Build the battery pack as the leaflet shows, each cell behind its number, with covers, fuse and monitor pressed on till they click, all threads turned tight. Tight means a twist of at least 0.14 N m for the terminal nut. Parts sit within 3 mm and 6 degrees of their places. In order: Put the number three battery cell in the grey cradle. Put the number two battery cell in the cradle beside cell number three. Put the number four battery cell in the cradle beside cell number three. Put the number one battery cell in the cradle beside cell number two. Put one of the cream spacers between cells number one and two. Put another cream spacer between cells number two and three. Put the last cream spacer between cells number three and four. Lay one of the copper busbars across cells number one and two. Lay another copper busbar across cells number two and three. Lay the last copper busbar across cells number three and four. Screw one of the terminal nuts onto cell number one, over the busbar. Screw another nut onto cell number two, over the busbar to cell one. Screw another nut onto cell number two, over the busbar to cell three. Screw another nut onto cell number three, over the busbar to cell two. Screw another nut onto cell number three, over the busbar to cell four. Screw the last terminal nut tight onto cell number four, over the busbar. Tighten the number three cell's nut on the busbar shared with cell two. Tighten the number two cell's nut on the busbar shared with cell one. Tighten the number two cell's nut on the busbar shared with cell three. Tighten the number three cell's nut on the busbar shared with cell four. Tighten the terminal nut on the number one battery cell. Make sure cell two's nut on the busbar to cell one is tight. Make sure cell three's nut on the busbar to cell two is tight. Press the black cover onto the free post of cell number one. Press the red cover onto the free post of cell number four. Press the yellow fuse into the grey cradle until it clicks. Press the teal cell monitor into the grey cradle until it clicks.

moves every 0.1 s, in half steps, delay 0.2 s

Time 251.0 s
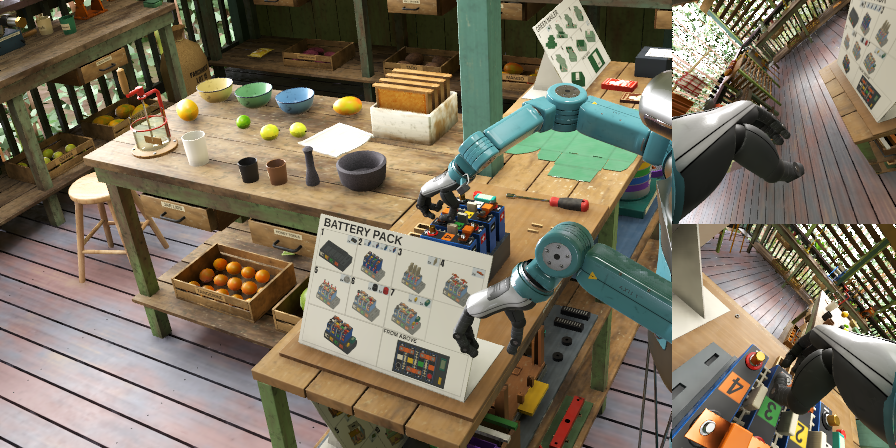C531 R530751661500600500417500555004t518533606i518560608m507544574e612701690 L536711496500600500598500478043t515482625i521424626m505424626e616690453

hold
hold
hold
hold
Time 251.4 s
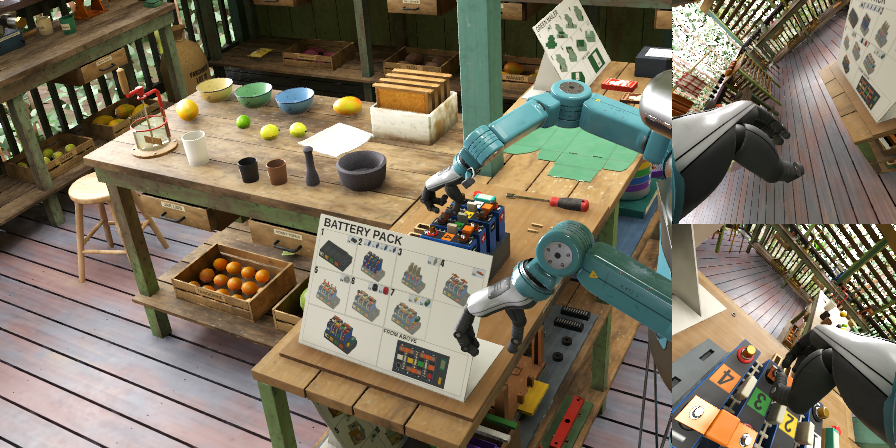C531 R533749663500600500417500555004t518533606i518560608m507544574e614700693 L536711496500600500598500478043t515482625i521424626m505424626e616690453

R499502502
R499512502
R500522504e503506504
R511518505e509502509
R520508510e517498515
R506502514
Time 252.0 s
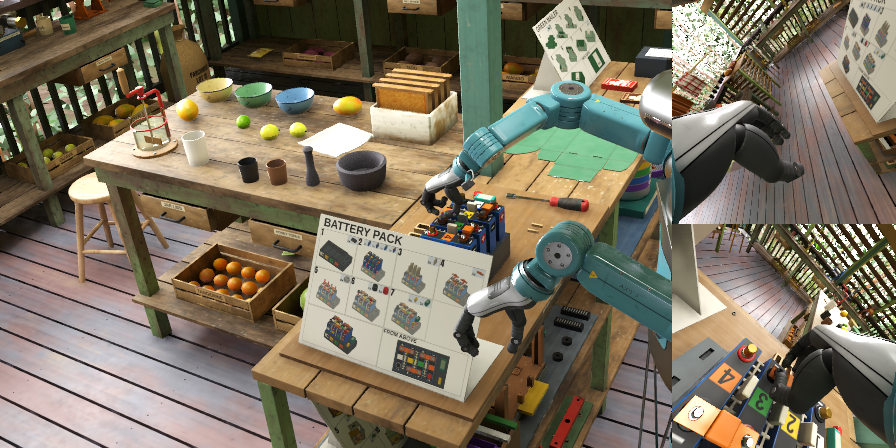C531 R533751663500600500417500555004t518533606i518560608m507544574e614701693 L536711496500600500598500478043t515482625i521424626m505424626e616690453

R485500513
R470500494
R469500471
R488500465
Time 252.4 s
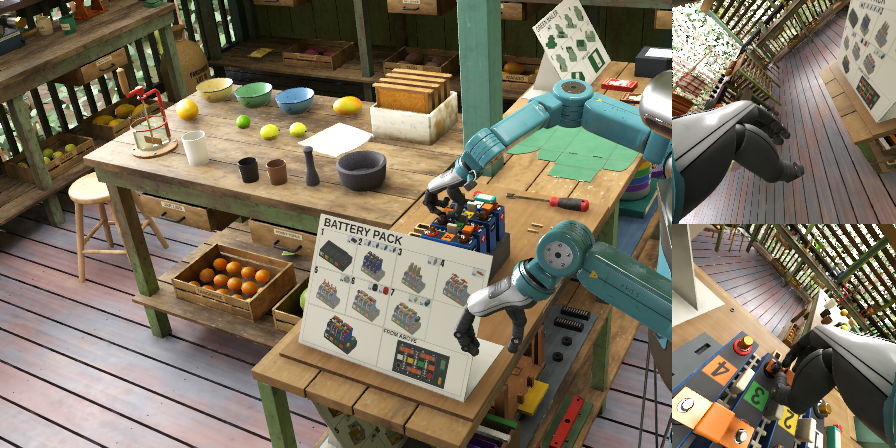C531 R534752666500600500417500555004t518533606i518560608m507544574e615701694 L536711496500600500598500478043t515482625i521424626m505424626e616690453

R507504477
R527502504
R530498530
R511500537
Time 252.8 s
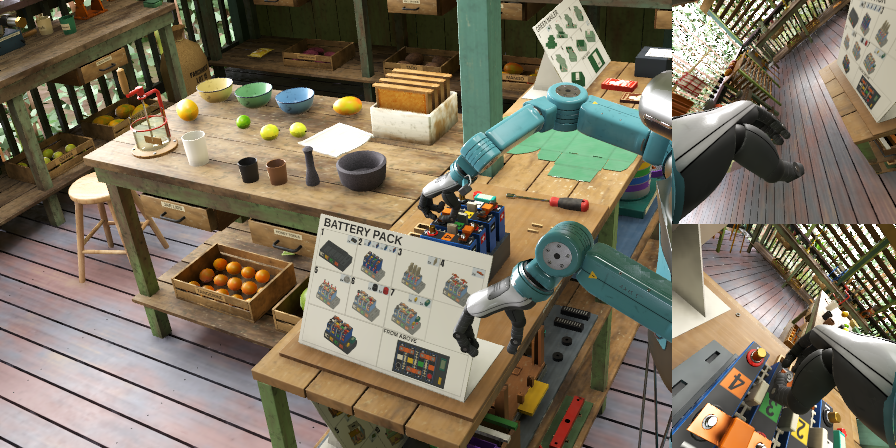C531 R532753660500600500417500555004t517533606i518560608m507544574e612701691 L536711496500600500598500478043t515482625i521424626m505424626e616690453

R490504533
R474500498
R470500470e470492470
R486502464
